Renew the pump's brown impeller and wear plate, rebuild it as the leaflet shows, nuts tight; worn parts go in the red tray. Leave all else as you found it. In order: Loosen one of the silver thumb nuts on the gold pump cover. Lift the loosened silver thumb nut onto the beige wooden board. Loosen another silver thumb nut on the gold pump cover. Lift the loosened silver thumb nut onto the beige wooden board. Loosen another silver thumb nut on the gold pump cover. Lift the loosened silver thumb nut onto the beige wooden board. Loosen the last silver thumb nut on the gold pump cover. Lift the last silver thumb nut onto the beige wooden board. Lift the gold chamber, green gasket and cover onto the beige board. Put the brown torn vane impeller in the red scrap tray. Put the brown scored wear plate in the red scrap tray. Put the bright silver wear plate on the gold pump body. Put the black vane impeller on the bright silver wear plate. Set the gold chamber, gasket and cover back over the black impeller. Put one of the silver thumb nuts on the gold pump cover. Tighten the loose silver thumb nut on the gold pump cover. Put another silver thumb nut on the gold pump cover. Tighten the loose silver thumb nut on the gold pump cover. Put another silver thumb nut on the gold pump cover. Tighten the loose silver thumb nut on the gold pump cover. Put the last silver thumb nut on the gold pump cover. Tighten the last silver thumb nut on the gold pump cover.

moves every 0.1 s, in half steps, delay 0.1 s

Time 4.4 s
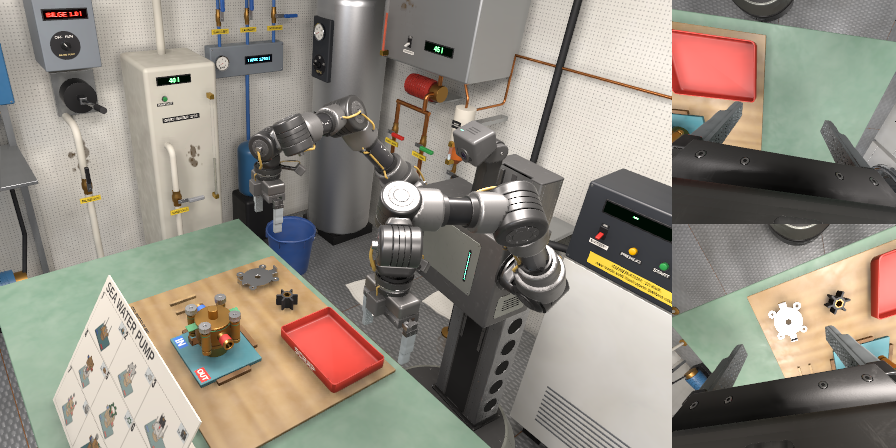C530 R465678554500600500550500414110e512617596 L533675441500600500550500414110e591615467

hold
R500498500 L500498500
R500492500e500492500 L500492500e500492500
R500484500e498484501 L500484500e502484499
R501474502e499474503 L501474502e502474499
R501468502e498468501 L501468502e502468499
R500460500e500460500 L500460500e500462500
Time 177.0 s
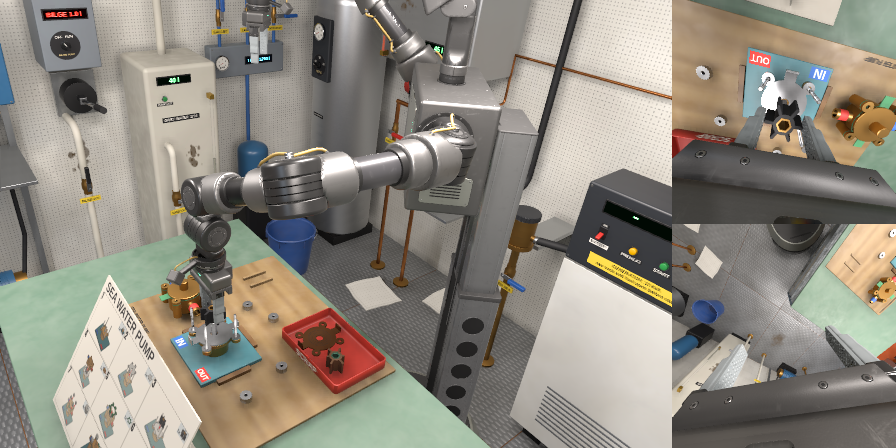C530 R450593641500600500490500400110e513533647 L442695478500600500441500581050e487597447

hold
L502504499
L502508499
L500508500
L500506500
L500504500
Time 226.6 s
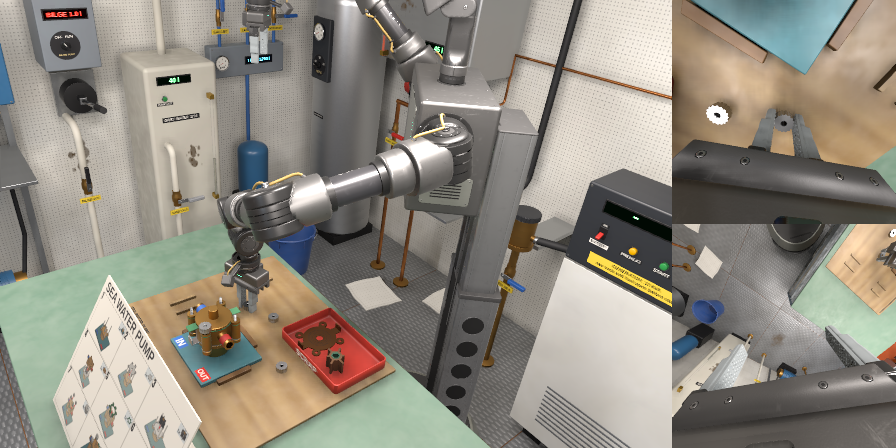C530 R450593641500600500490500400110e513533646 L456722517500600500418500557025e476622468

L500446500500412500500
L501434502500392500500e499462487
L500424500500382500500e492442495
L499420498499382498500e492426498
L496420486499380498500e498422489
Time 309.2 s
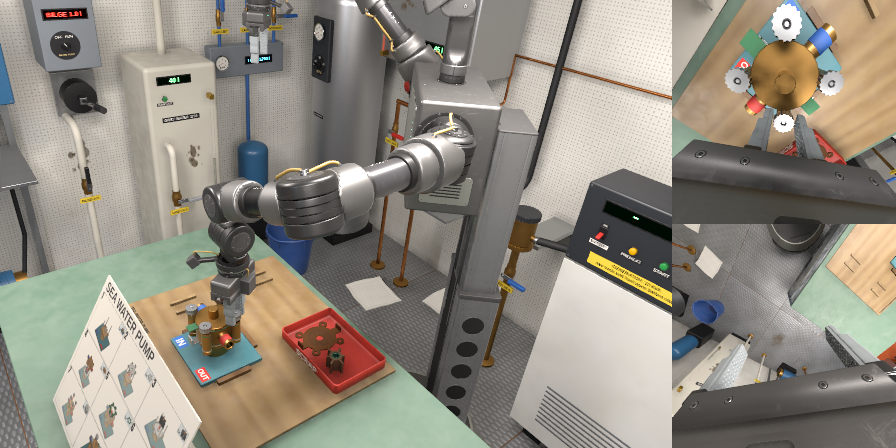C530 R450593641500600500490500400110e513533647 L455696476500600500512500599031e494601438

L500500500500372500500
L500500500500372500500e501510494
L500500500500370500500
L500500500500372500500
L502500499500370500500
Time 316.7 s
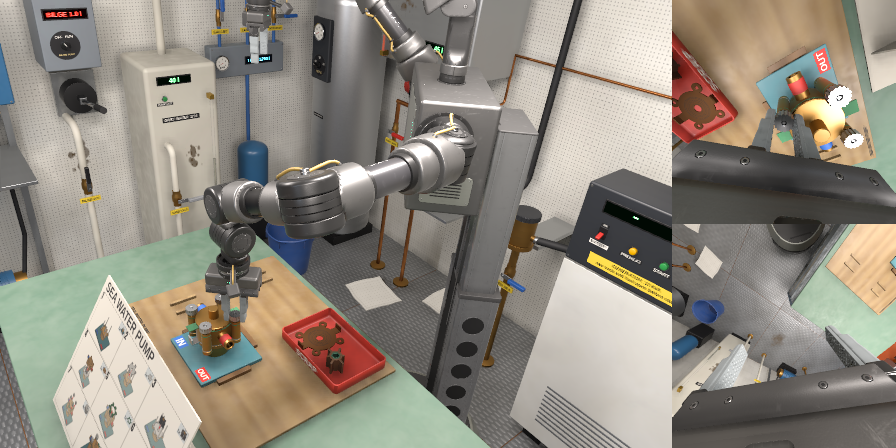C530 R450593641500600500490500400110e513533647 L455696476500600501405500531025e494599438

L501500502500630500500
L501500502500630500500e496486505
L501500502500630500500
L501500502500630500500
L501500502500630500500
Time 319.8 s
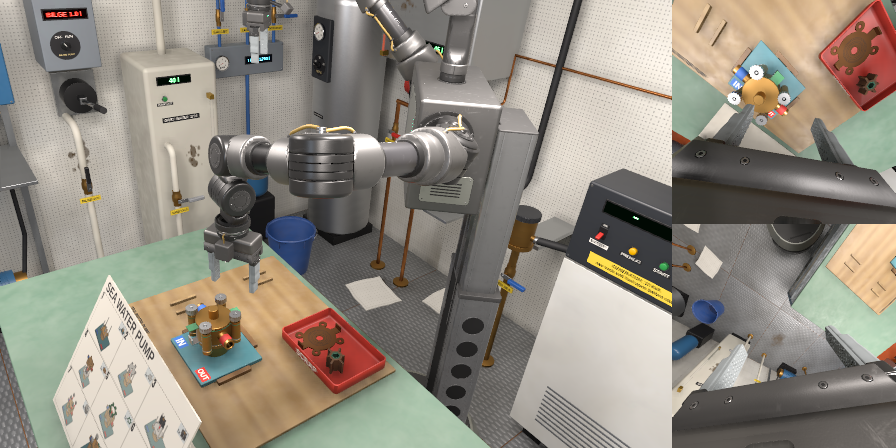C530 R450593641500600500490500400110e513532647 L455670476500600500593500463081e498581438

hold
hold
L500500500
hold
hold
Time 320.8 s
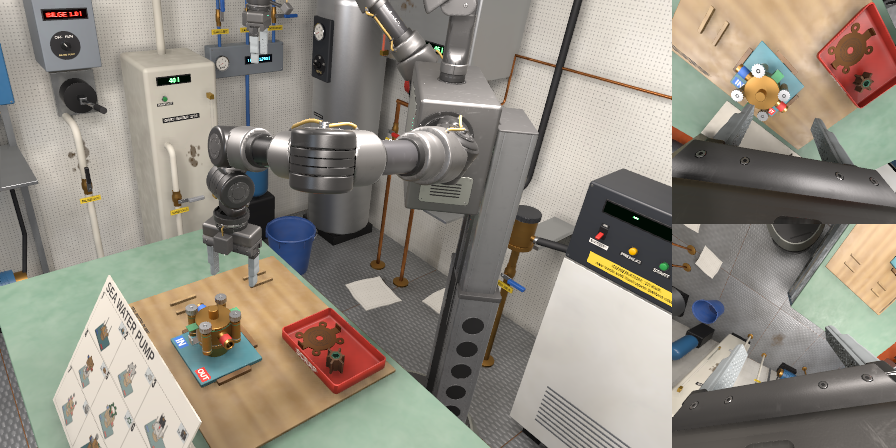C530 R450593641500600500490500400110e513532647 L455668476500600500593500463081e498580438

hold
hold
hold
hold
hold
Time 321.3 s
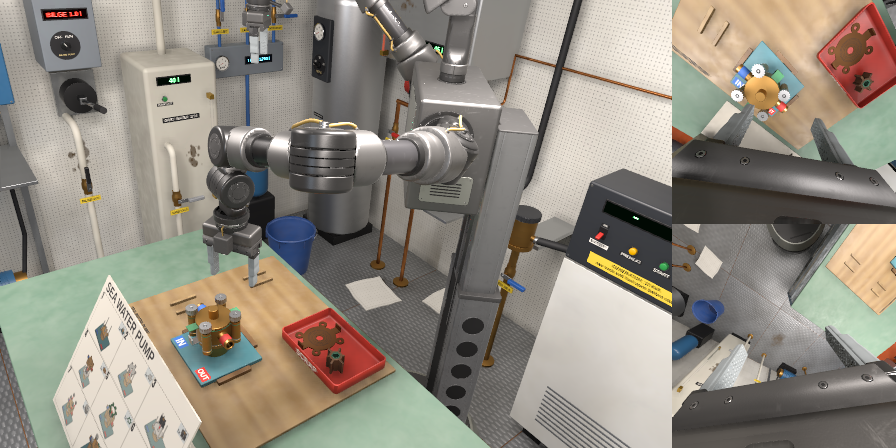C530 R450593641500600500490500400110e513532647 L455668476500600500593500463081e498580438

done
